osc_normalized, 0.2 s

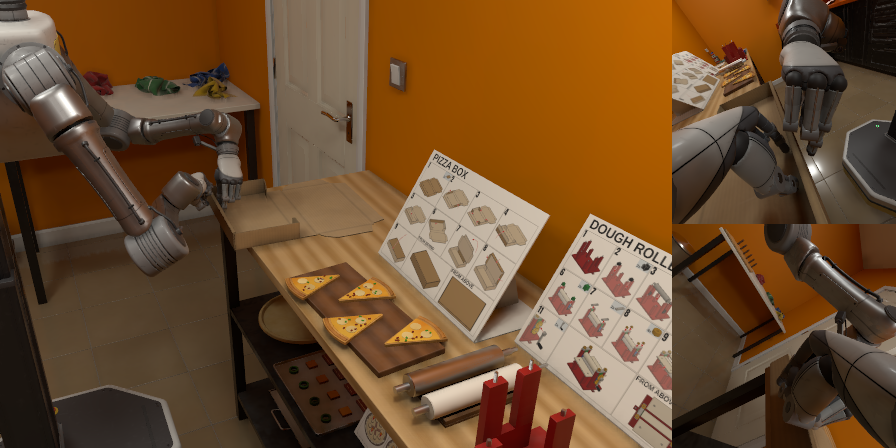R 455 104 35, 48 32 -81, 10 90 42, 0, tips 22 48 87, 17 58 136, 7 47 80, -11 43 71. L 502 105 22, -21 -1 -98, -1 100 -1, 23, tips 14 -21 135, 20 -73 135, 7 -47 80, -11 -44 71. Base. Camera 82 -1601 810, 38 81 -44, 91 -42 0

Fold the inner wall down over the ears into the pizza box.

[-0.012, -0.005, 0.153, 0.020, 0.012, -0.042, 1.00, 0.000, 0.000, 0.000, 0.008, -0.028, -0.006, 0.000, 0.000, 0.000, 0.000, 0.000, 0.000, 0.047, 0.008, 0.152, 0.004, -0.048, 0.007, 0.54, 0.004, -0.014, -0.007, -0.020, -0.022, 0.000, 0.000, 0.000, 0.000, 0.000, 0.000, 0.000, 0.000, 0.000, 0.000]
